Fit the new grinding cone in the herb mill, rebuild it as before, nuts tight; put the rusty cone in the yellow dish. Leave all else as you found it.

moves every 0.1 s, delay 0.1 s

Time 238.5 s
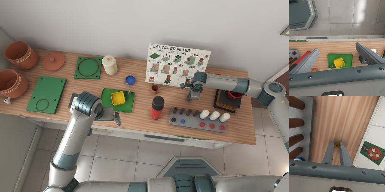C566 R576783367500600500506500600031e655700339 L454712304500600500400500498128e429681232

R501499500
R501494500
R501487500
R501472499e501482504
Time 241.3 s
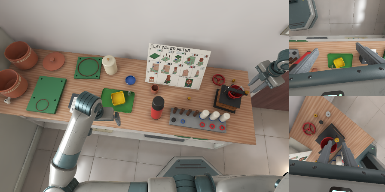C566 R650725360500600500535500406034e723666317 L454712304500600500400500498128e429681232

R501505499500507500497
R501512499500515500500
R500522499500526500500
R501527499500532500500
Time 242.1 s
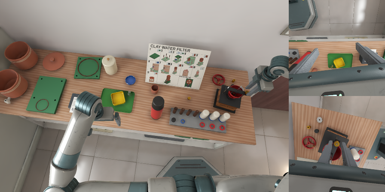C566 R650738360500600499489500401031e723672318 L454712304500600500400500498128e429681232

R501509499
hold
hold
hold
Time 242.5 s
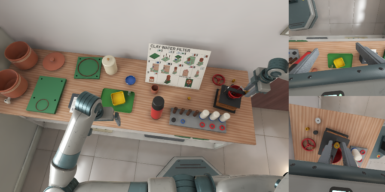C566 R650741360500600500488500401031e723674318 L454712304500600500400500498128e429681232

R501499499501500500469
hold
hold
hold
R500499499500497501500
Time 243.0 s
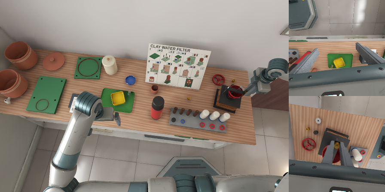C566 R650741360501600500488500401019e723674318 L454712304500600500400500498128e429681232

R500499499500478501500e500498500
R500499499500456500500
R500499499500440500500
R500499499500435500500
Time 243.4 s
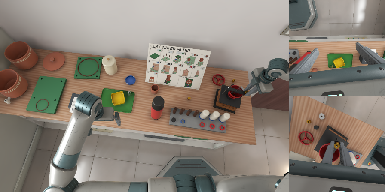C566 R650741360500600500531500405019e724673317 L454712304500600500400500498128e429681231

R501499499500434500500e500500500
R501499499500434500500
R501499499500434500500
R501499498500434500500
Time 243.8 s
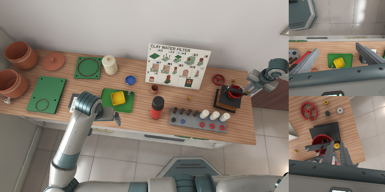C566 R650740360500600500591500458019e724674317 L454712304500600500400500498128e429681231

R501499498500434500500e497500502
R501499498500434500500
R501499498500434500500
R501499498500434500500
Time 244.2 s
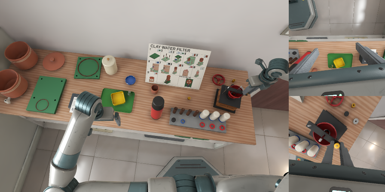C566 R650740360500600500593500537019e724674317 L454712304500600500400500498128e429681231

R501499499500434500500e497500502
R501499499500434500500
R501499499500434500500
R501499499500434500500
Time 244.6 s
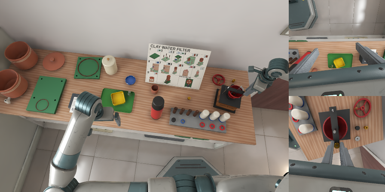C566 R649740360500600500536500593019e724674317 L454712304500600500400500498128e429681231

R501499499500434500500e498499501 Le500498502
R501499499500434500500
R501499499500434500500
R501499499500434500500
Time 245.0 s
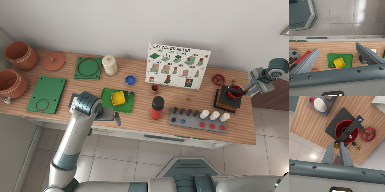C566 R649740360500600500457500590019e724674317 L454712304500600500400500498128e429681232

R501499499500433500500e499500501
R501499499500433500500
R501499499500434500500
R501499499500434500500
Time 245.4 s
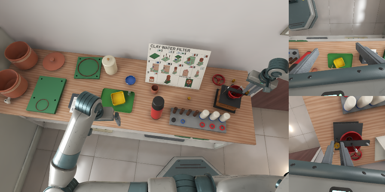C566 R650740359500600500408500539019e724674317 L454712304500600500400500498128e429681231

R501499499500434500500e499499501 Le499498501
R501499499500434500500
R501499499500434500500
R501499499500438500500
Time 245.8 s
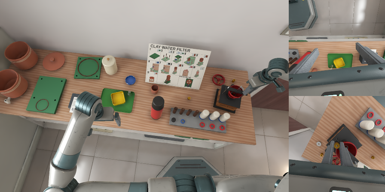C566 R650740360500600500413500450019e724675317 L454712304500600500400500498128e429681231

R501499499500457500500
R501499499500478500500
hold
hold
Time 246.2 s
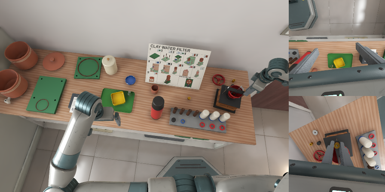C566 R650740360500600500438500421019e724675317 L454712304500600500400500498128e429681231

hold
R500499499500500500511
hold
hold
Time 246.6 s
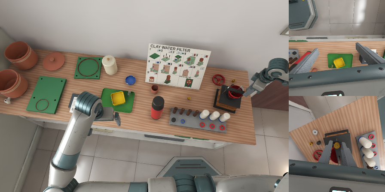C566 R650740359500600500439500421030e723675318 L454712304500600500400500498128e429681231

hold
R501499499500504500500e500496500
R501499499500524500500
R501499499500545500500
R501500499500561500500
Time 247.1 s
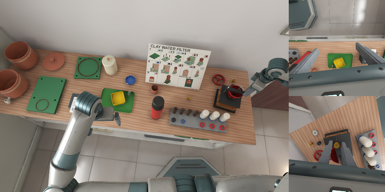C566 R649740359500600500427500432030e723675318 L454712304500600500400500498128e429681231

R501500499501566500500
R502500499501567500500e501498499
R501499499500567500500
R501499499500567500500
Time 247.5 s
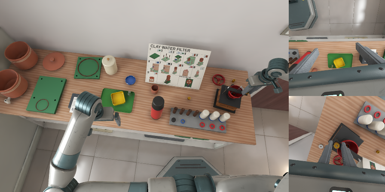C566 R650740359500600500400500495030e724675317 L454712304500600500400500498128e429681231

R500499499500567500500
R501499499500568500500e499500501
R501499499500568500500 Le501500503
R501499499500567500500e500497500
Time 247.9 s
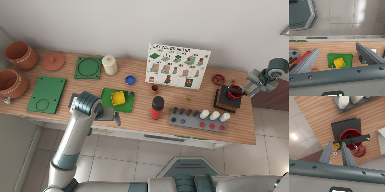C566 R649740359500600500437500578030e724674317 L454712304500600500400500498128e429680231

R501500499500567500500
R501499500500567500500
R501499499500568500500
R501499499500567500500e499500501
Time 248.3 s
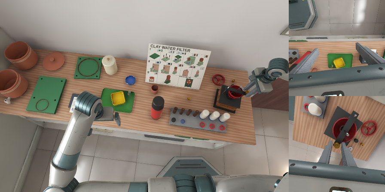C566 R650740360500600500505500600030e724674317 L454712304500600500400500498128e429681232

R501499499500567500500
R501499499500567500500e499497501 Le500497501
R501500499500568500500
R501499499500568500500
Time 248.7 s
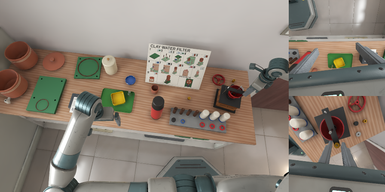C566 R650740360500600500578500563030e724674317 L454712304500600500400500498128e429681231

R500499499500567500500e499500501
R501499499500567500500
R501500499500563500500
R501500499500544500500e500499500
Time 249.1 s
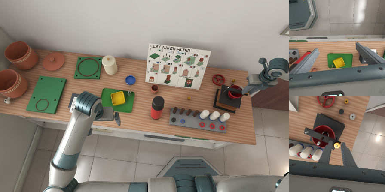C566 R650740359500600500599500485030e724674317 L454712304500600500400500498128e429681231

R501500499500522500500
hold
hold
hold
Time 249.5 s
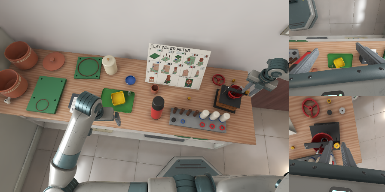C566 R650740359500600500585500448030e723673317 L454712304500600500400500498128e429681231

R501499499500500500470
hold
hold
hold
R501499499500496500500
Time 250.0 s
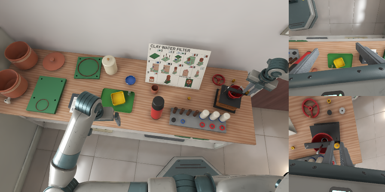C566 R650740360500600500585500448018e723673318 L454712304500600500400500498128e429681231

R501499499500477500500
R501499499500455500500
R501499499500439500500
R501499499500434500500e500499500
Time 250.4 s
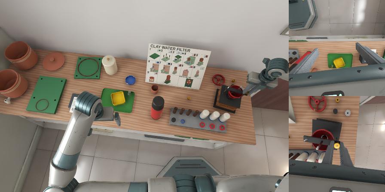C566 R650740360500600500599500490018e723674317 L454712304500600500400500498128e429681231

R501499499500433500500
R501499499500433500500
R501499499500433500500
R501499499500433500500e500500500
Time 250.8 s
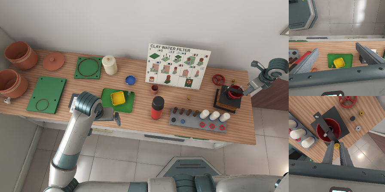C566 R650740360500600500581500559018e724674317 L454712304500600500400500498128e429681231

R501499499500432500500
R501499499500432500500
R501499499500433500500
R501499499500433500500e499501501
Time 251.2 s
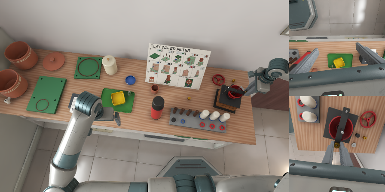C566 R650740360500600500500500600018e724674317 L454712304500600500400500498128e429681232

R501499499500433500500
R501499499500432500500
R501499499500432500500e498499501
R501499499500433500500
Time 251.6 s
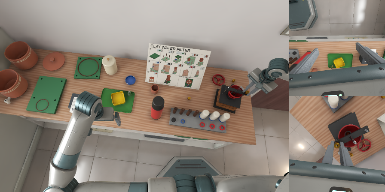C566 R650740360500600500426500567018e724675317 L454712304500600500400500498128e429681231

R501499499500433500500
R501499499500433500500
R501499499500432500500e497500502
R501499499500432500500
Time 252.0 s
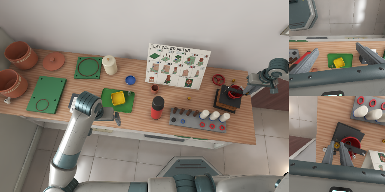C566 R650740360500600500400500490018e724675317 L454712304500600500400500498128e429681231

R501499499500433500500
R501499499500437500500
R501499499500456500500
R501499499500478500500
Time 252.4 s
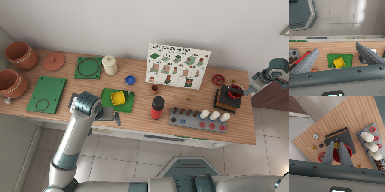C566 R650740360500600500430500429018e724675317 L454712304500600500400500498128e429681231

hold
hold
hold
R501499499500500500512
hold
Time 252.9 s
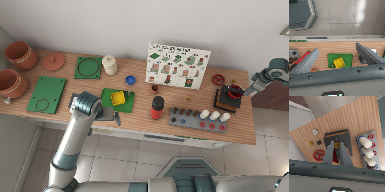C566 R650740360500600500438500421018e724676317 L454712304500600500400500498128e429681231

hold
hold
R500499499500504500500
R501499499500523500500e498496501 Le500498502
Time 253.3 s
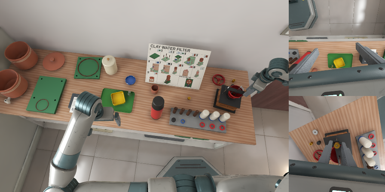C566 R650740360500600500438500421030e724675317 L454712304500600500400500498128e429681231

R501499499500545500500
R501499499500560500500
R501500499500566500500
R501500499500567500500e497499502
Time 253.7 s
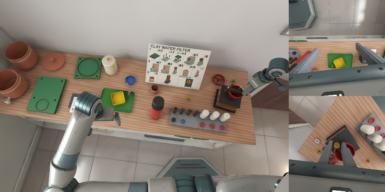C566 R650740360500600500403500475030e724675317 L454712304500600500400500498128e429681231

R501500499500567500500
R501499499500567500500
R501500499500568500500e500499500
R501499499500568499500
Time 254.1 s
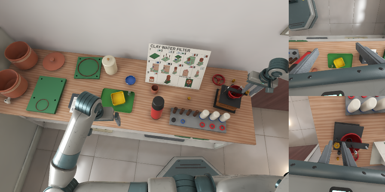C566 R650740360500600500416500555030e724675317 L454712304500600500400500498128e429681231

R501499499500567499500
R501499499500567500500
R501500499500567500500e499499500 Le500498502
R501500499500568500500
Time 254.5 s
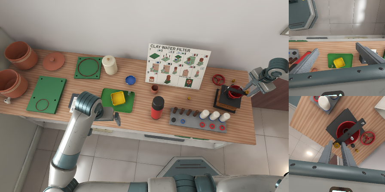C566 R650740360500600500474500597030e723674318 L454712304500600500400500498128e429681231

R501499499500568500500
R500498499500567500500
R501499499500567500500e500498500
R501499499500567500500
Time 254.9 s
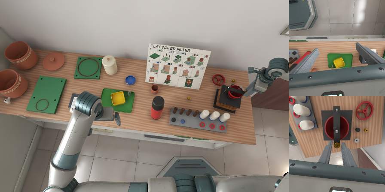C566 R650740359500600500563500578030e724674317 L454712304500600500400500498128e429681231

R501499499500567500500
R500499499500567500500
R501500499500568500500e500499500
R501499499500568500500
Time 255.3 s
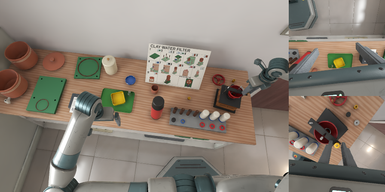C566 R650740359500600500599500516030e724674317 L454712304500600500400500498128e429681231

R501499499500564500500
R500499499500544500500
R500500499500522500500
hold
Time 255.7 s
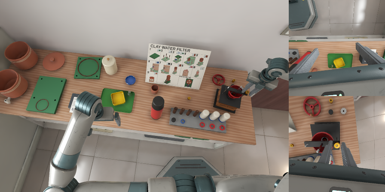C566 R649740360500600500586500449030e723673318 L454712304500600500400500498128e429681231

hold
hold
R501499499500500500470
hold
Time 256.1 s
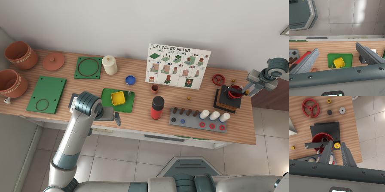C566 R650740359500600500585500448019e723673318 L454712304500600500400500498128e429681231

hold
hold
R501499499500496500500
R501499499500476500500
R501499499500454500500e499499501
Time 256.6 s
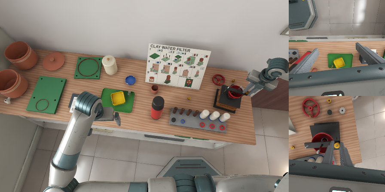C566 R650740359500600500589499455018e723674318 L454712304500600500400500498128e429681231

R501499499500439500500
R501499499500434501500
R501499499500433501500e500501500
R501499499500433501500 Le500501502
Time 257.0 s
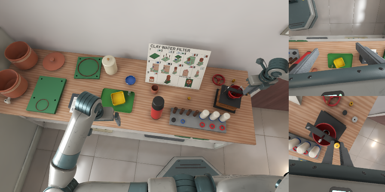C566 R650740359500600500595500531018e723674318 L454712304500600500400500498128e429680231

R500499499500433501500
R500499499500433500500e499501501
R500499499500433500500
R500499499500433500500
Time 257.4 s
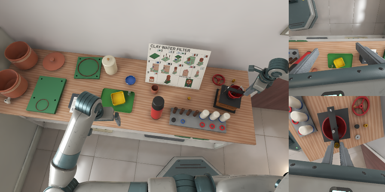C566 R650740360500600500541500591018e724674317 L454712304500600500400500498128e429681231

R500499499499432500500
R500499499499432500500e498500501
R500499499499432500500
R500499499500433500500
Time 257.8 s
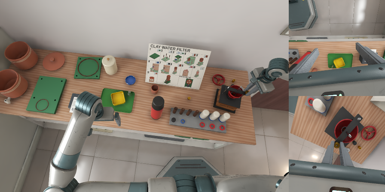C566 R650740360500600500469500595018e724674317 L454712304500600500400500498128e429681231

R500499499500433500500e499501501
R500499499500433500500
R500499499500432500500
R501499499500432500500e500499500
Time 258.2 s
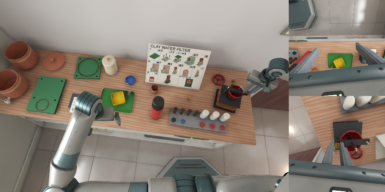C566 R650740360500600500405500532018e724675317 L454712304500600500400500498128e429681231

R501499499500433500500
R501499499500433500500
R501499499500433500500
R501499499500436500500
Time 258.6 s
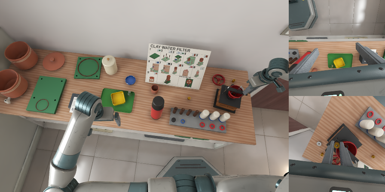C566 R650740360500600500408500460018e724674317 L454712304500600500400500498128e429681231

R501499499500456500500e498499501 Le500498502
R501499499500478500500
hold
hold
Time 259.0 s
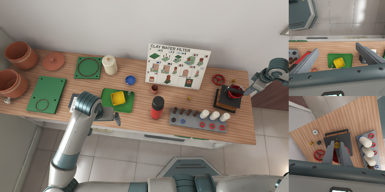C566 R650740360500600500438500421018e724675317 L454712304500600500400500498128e429681231

hold
R501499499500500500512
hold
hold
hold
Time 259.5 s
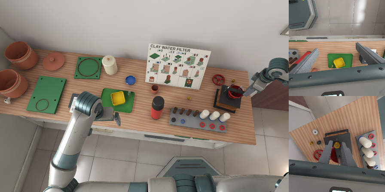C566 R650740360500600500439500421030e724674317 L454712304500600500400500498128e429681231

R501500499500504500500
R501500499500521500500
R501500499500541500500
R501499499500555500500
R500499499500560500500e498498501
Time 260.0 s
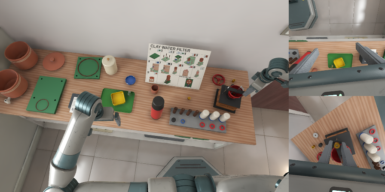C566 R650740360500600500417500444030e724675317 L454712304500600500400500498128e429681231

R500499499500561500500
R501499499500562500500
R501499499500562500500
R501499499500562500500e500498500
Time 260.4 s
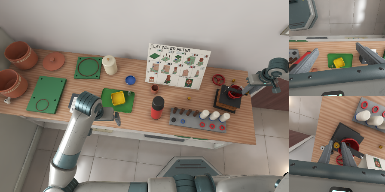C566 R649740360500600500400500507030e723674318 L454712304500600500400500498128e429681231

R501499499500561500500
R501499499500561500500
R501499499500561500500
R501500499500562499500e499499501
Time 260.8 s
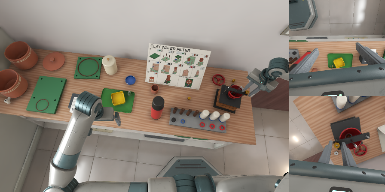C566 R650740360500600500440500580030e724674317 L454712304500600500400500498128e429681231

R501500499500562499500
R501499499500562500500
R501499499500561500500
R501499499500561500500e500497500
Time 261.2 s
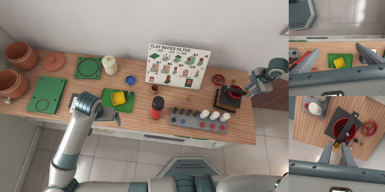C566 R650740360500600500513500599030e724674317 L454712304500600500400500498128e429681231

R501499499500561500500
R501499499500562500500
R501499499500562500500
R501500499500562500500
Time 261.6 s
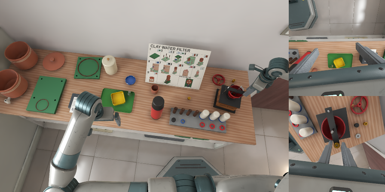C566 R650740360500600500571500570030e724673317 L454712304500600500400500498128e429681231

R501500499500561500500e500499500
R500500499500558500500
R500499499500540500500
R500499499500520500500
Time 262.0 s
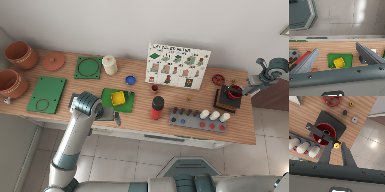C566 R650740360500600500600500495030e723673318 L454712304500600500400500498128e429681232

R501499499
hold
hold
R501499499500500500470
